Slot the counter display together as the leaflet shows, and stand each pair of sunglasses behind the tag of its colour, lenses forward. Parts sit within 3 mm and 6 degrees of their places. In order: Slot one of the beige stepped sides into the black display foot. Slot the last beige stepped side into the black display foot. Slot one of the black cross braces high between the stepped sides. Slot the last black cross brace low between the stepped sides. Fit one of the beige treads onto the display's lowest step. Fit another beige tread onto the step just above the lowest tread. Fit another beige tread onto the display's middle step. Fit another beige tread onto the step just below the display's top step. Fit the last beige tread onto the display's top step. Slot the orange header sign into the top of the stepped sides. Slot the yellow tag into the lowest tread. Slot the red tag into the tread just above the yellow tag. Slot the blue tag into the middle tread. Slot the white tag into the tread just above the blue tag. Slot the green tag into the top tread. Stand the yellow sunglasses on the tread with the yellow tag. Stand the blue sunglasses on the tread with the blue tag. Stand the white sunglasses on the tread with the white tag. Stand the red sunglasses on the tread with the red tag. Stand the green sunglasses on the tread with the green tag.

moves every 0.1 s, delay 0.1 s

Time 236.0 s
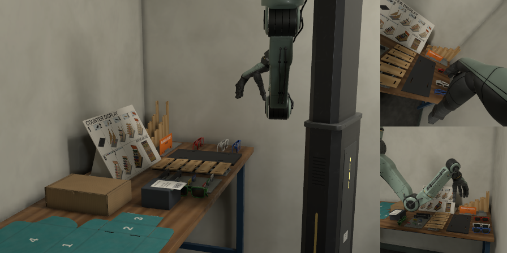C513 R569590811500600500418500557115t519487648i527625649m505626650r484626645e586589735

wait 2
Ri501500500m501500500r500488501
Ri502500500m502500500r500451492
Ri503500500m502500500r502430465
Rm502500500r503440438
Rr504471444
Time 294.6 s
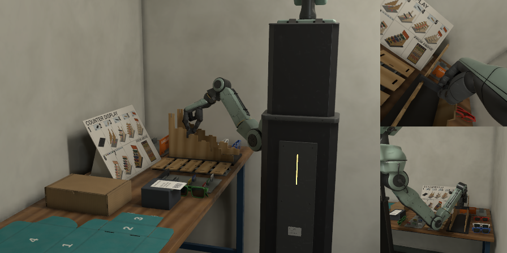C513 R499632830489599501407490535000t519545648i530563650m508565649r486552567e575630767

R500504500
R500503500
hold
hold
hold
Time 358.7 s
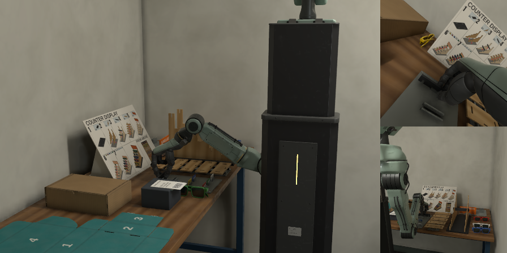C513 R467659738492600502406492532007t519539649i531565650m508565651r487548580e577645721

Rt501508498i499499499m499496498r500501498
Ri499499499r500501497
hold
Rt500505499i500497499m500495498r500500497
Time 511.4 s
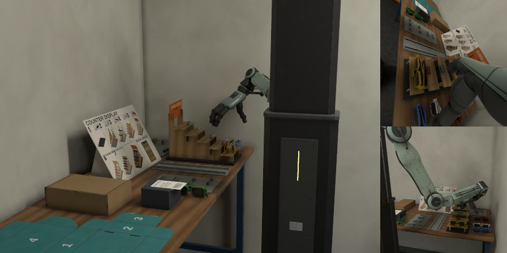C513 R547628839491599513412499453115t519468637i527643637m505644638r484644633e601581768

R499502516496517499500
R499503513496517499500
R499505511497518499500
R498506509497518499500
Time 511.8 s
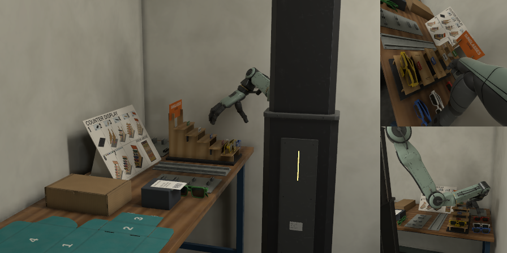C513 R546628846497600508402498483115t519468637i527643637m505644638r484645633e601581770

R496507508497518499500
R494507508496518500500
R491506509496518501500
R489505511497518501500
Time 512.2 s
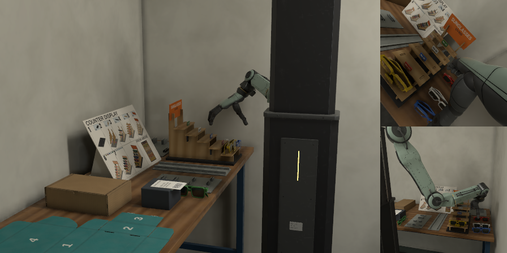C513 R544632850499600502401499511115t519468637i527643637m505644638r484644633e600581769

R487505511497518501500
R484504512497518501500
R482503512497517501500
R480503513497517502500
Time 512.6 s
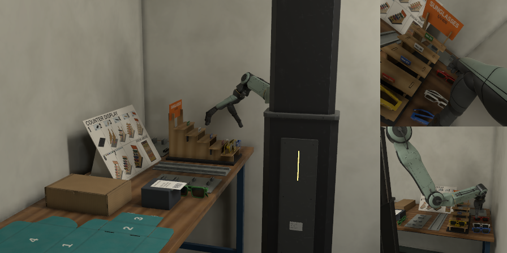C513 R538634855498600496408499538115t519468637i527643637m505644638r484645633e598580770

R478503513497518502500
R477502514497518502500
R476502514497518503500
R476503514498518503500
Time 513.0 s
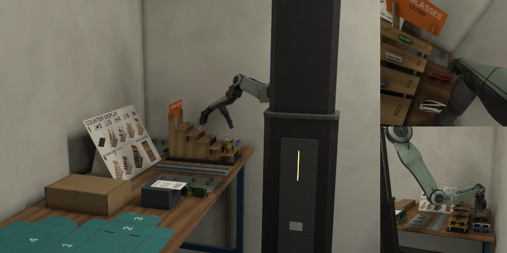C513 R528635861493599491422500562115t519468637i527643637m505644638r484644633e593578773

R478503513498518503500
R481504511498518503500
R484505510498518503500
R486506509498518504500
